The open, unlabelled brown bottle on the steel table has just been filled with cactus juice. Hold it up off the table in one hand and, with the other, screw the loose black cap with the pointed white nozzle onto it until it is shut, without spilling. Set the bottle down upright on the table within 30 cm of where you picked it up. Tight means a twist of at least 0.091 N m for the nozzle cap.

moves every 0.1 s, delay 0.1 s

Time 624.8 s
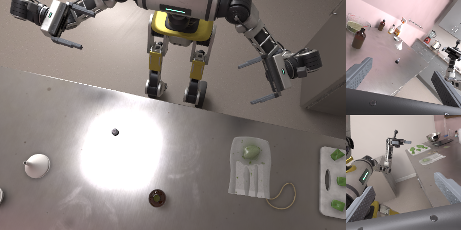C572 R427680380595515472470512405110e384732435 L554689334406512468466466587110e608743390

hold
L500500499
L499500496500500501500
L497500490501499502500
L495501483502498503500
L493502476502497504500e493501490
L491504470502497504500e490502486
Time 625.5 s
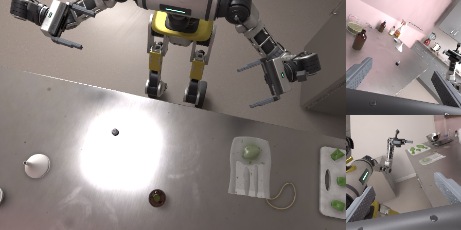C572 R427680380595515472470512405110e384732435 L552689329406510466465463586110e606743387

L487506464503496504500e489501484
L483509459503496504500
L479512456503495504500
L474515453503494502500
L470518452502494500500
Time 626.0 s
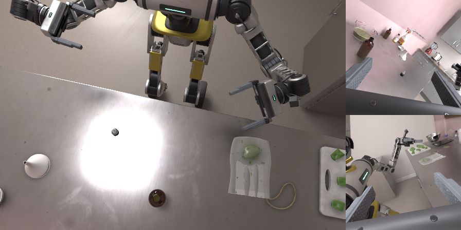C572 R428680380595515472470512405110e384732435 L543694308408505460462456581110e600743378

L466521452501494498500e485495478
L463525454501494495500e485493478
L461527457500493493500e485492478
L460527461498494492500e484491479
L462527465496494490500e485489480
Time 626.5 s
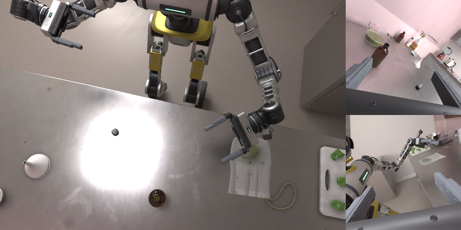C572 R428680380595515472470512405110e384732435 L524706284414513451451458576110e591739365

L464527468495495488500e485488481
L467526472493495488500e486488483
L471524476492496488500e488488485
L476521480492496488500e489488486
L480517483492497488500e490489488
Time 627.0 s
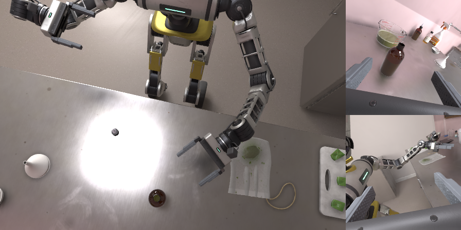C572 R427680380595515472470512405110e384732435 L506719268422524443438479576110e584733356

L484514486493498490500e491490490
L488511489494499491500e493491492
L492508491495499493500e495493494
L495505494496499496500e497496496
L497502497498500498500
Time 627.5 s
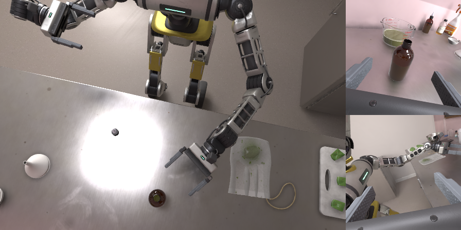C572 R427680380595515472470512405110e384732435 L499725262427529438434497575110e580729353

hold
hold
hold
L493505495
L485511490500499500493
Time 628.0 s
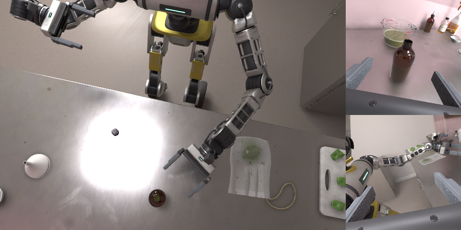C572 R428680380595515472470512405110e384732435 L499726261428529437434500575110e579728352

L476515483
L473517479500500500495
L472515477
L474513477500500500497
L479509481
